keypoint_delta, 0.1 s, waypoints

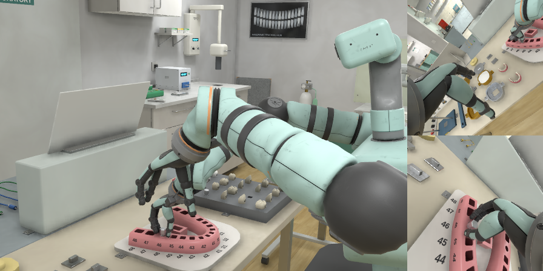R -95 499 1029, 0 100 -3, -74 2 68, 24, tips 12 21 104, 20 57 105, 6 58 105. L -56 289 704, 0 100 0, 86 0 -52, 81, tips 13 10 103, 18 -89 104, 3 -90 105. Base. Camera 556, 1 23 97, 100 -2 0

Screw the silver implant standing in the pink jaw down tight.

R502500502513500517484499482t501500500i500500500m500500500 L500500502501499499501499499 B500500500
